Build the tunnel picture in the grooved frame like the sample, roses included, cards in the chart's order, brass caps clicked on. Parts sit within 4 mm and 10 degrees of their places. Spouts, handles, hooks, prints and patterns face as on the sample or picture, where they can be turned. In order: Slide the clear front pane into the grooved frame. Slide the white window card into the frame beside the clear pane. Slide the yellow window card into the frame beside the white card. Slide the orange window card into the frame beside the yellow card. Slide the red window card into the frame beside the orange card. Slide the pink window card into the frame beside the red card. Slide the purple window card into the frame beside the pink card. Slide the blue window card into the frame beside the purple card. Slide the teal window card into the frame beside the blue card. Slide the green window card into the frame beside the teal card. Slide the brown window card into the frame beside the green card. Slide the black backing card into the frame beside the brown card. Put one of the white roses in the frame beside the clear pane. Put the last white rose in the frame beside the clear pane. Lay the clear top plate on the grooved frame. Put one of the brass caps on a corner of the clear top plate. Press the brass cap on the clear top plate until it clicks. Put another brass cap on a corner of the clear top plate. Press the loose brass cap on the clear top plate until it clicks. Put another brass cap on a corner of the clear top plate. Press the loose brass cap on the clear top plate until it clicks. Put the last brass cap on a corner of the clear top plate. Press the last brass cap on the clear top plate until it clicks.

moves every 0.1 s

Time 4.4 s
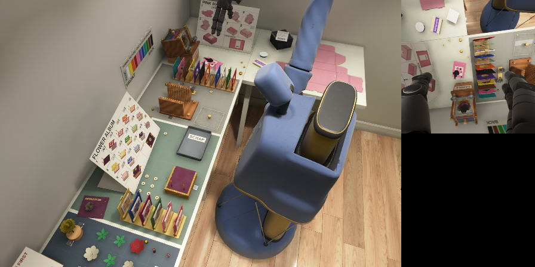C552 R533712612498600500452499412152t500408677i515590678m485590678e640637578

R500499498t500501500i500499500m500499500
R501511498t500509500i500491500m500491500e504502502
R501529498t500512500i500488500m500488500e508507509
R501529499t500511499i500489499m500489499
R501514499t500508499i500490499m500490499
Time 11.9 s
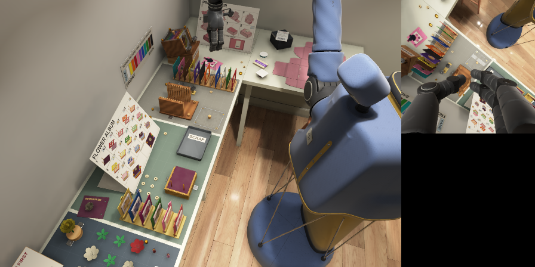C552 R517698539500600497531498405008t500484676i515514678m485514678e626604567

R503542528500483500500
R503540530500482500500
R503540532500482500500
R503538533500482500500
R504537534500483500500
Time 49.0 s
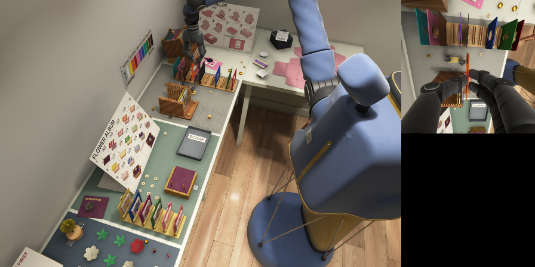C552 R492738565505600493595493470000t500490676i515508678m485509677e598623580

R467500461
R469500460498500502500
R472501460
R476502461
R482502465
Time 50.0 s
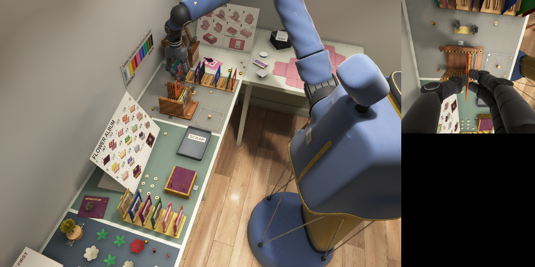C552 R474742537503600491595494470000t500490676i515508678m485509677e576622569

hold
hold
R501499499
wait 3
R501499498500501501500
R501501497
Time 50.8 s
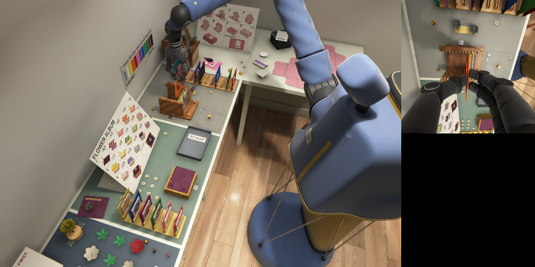C552 R474742536503600491595495469000t500490676i515508678m485509677e576623570

R502503497500501501500
R502504497
R502504498
R501504499
R501503501
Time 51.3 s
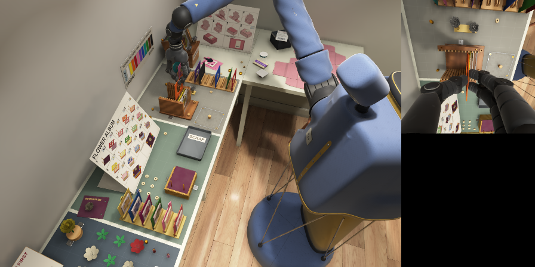C552 R474745536502600491595495468000t500490676i515508678m485509677e576624571

R502503502
R502503500501500500500
R501503499502500499500
R501501498
hold
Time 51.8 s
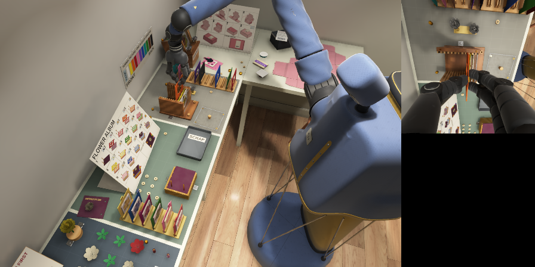C552 R474747536503600493595495468000t500490676i515508678m485509677e575624570

hold
R500505496503500500500
R499515493505500499500e481512498
R498528493504500499500e477525507
R500538497502500499500e479527510
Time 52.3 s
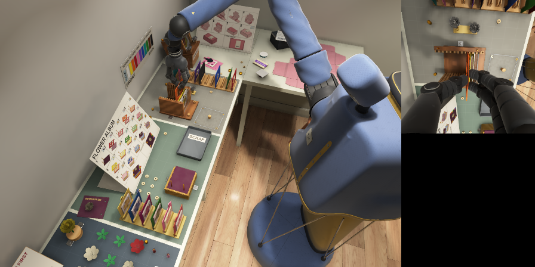C552 R473754535504600497595495468000t500490676i515508678m485509678e569629570

R501533499
R502521498
R502509498
R502502498
hold
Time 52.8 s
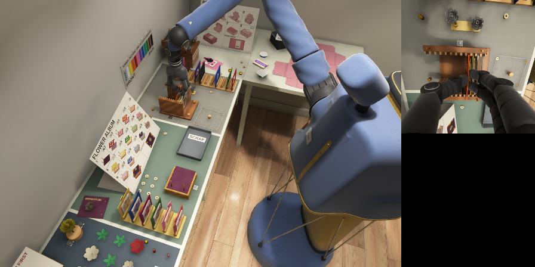C552 R473765535504600498595495468000t500490676i515508678m485509678e565634572

hold
R500499499
hold
Rt500511495i500491496m500491496
Rt500504499i500497499m500497499
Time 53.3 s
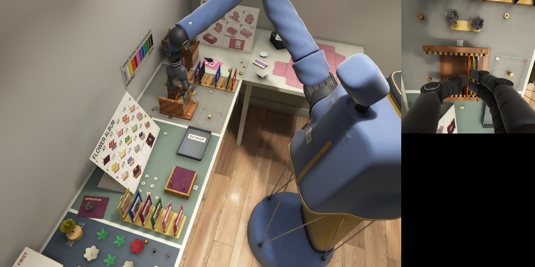C552 R473766535504600498595495468000t500490676i515508678m485509678e565634572

Rt500499500i500501500m500501500
Rt500498500i500502500m500502500
Rt500497500i500503500m500503500
hold
hold
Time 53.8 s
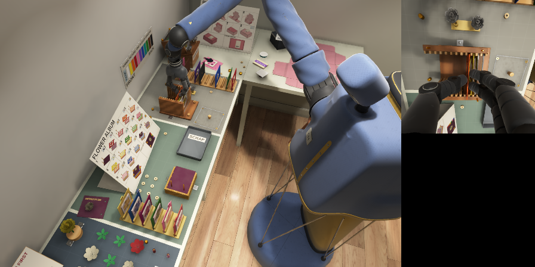C552 R473766535504600498595495468003t500486676i515512678m485512678e565634572

Rt500499500i500502500m500502500
R502497499t500499500i500502500
R506488502
R513480506t500499500
R526482513i500501500
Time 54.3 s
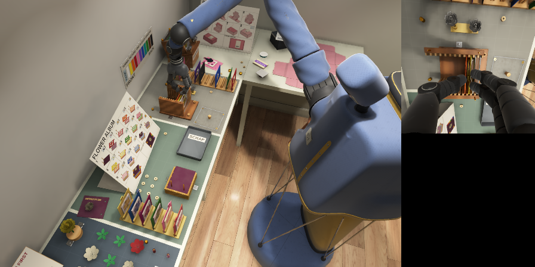C552 R476762536504600498595495468006t500485676i515514678m485514678e569632573

R538491521500500499500
R545498525
R546501526e538513528
R546501525e539516528
R546500525500500498500e540516526
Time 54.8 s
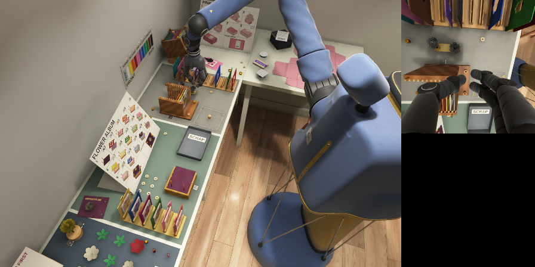C552 R498761549504600497595495468007t500484676i515515678m485514678e591636588

R545500525e540517523
R544500525e540518521
R541500523501499498500e538517519
R538500520e534514515
R536500520e533498504
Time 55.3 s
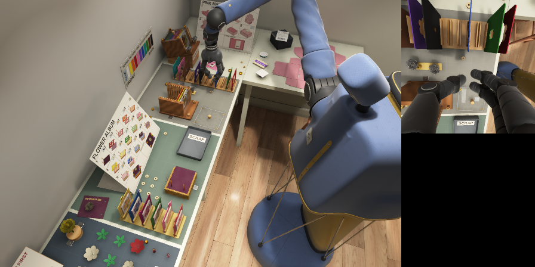C552 R520761562506600497595493469007t500484676i515515678m485514678e614646600

R537500521e534477491
R539499521e533463481
R541499522500500498500e533465480
R542499523e535481488
R538501522e534494496
